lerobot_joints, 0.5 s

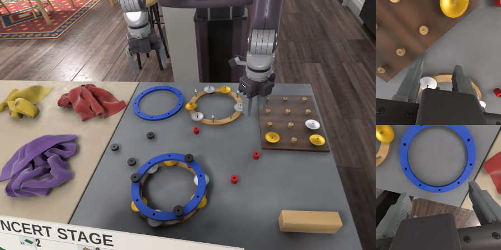R joints 9 27 35 119 -12 -2 -23, 314 -227 150, 0 1 -100, 43 -90 -1, 94. L joints -9 46 39 81 1 14 47, 433 131 73, 0 0 -100, 63 -78 0, 49. Torso joints 799. Base. Camera 1015 57 592, -68 -17 -71, -14 98 -10
{"right_j1.pos": 8.8, "right_j2.pos": 27.3, "right_j3.pos": 35.2, "right_j4.pos": 119.4, "right_j5.pos": -11.9, "right_j6.pos": -1.8, "right_j7.pos": -22.6, "right_grip.pos": 100, "left_j1.pos": -8.7, "left_j2.pos": 46.2, "left_j3.pos": 39.1, "left_j4.pos": 80.6, "left_j5.pos": 1.1, "left_j6.pos": 14.0, "left_j7.pos": 46.5, "left_grip.pos": 52, "t1.pos": 799.0, "forward.pos": 0.0, "left.pos": 0.0, "turn_left.pos": 0.0}

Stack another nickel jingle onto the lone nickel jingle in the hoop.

{"right_j1.pos": 8.8, "right_j2.pos": 27.2, "right_j3.pos": 35.3, "right_j4.pos": 119.3, "right_j5.pos": -11.8, "right_j6.pos": -1.7, "right_j7.pos": -22.7, "right_grip.pos": 100, "left_j1.pos": 9.0, "left_j2.pos": 47.9, "left_j3.pos": 37.8, "left_j4.pos": 78.6, "left_j5.pos": -0.5, "left_j6.pos": 15.7, "left_j7.pos": 30.4, "left_grip.pos": 52, "t1.pos": 799.0, "forward.pos": -0.2, "left.pos": -0.1, "turn_left.pos": 0.0}
